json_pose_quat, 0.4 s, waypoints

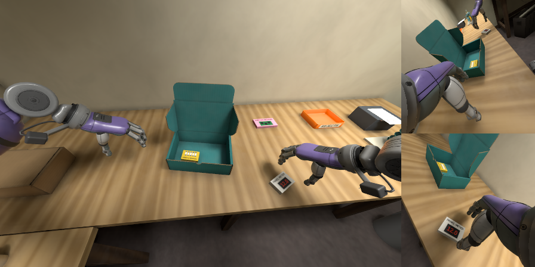R 377 -305 77, 0 0 -100, 84 54 0, 72, tips 15 3 125, 21 90 125, 4 91 125, -12 92 122. L 432 242 128, 0 0 -100, -39 92 0, 90, tips 15 6 124, 21 -99 125, 4 -99 125, -12 -100 121. Base. Head 0 46. Camera 163 0 475, 69 0 -72, 0 -100 0
{"right": {"position": [0.377, -0.305, 0.077], "rotation": [0.001, -0.481, -0.877, -0.002], "gripper": 0.072, "thumb": [0.015, 0.003, 0.125], "index": [0.021, 0.090, 0.125], "middle": [0.004, 0.091, 0.125], "ring": [-0.012, 0.092, 0.122]}, "left": {"position": [0.432, 0.242, 0.128], "rotation": [0.001, -0.197, 0.980, 0.001], "gripper": 0.090, "thumb": [0.015, 0.006, 0.124], "index": [0.021, -0.099, 0.125], "middle": [0.004, -0.099, 0.125], "ring": [-0.012, -0.100, 0.121]}, "base": [0.000, 0.000, 0.000], "head": [-0.001, 0.804]}

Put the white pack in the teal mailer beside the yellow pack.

{"right": {"position": [0.364, -0.284, 0.024], "rotation": [0.001, -0.476, -0.879, -0.001], "gripper": 0.073, "thumb": [0.015, 0.004, 0.125]}, "left": {"gripper": 0.089, "thumb": [0.015, 0.006, 0.125], "index": [0.022, -0.100, 0.126], "middle": [0.004, -0.100, 0.125], "ring": [-0.013, -0.100, 0.121]}, "head": [0.000, 0.804]}
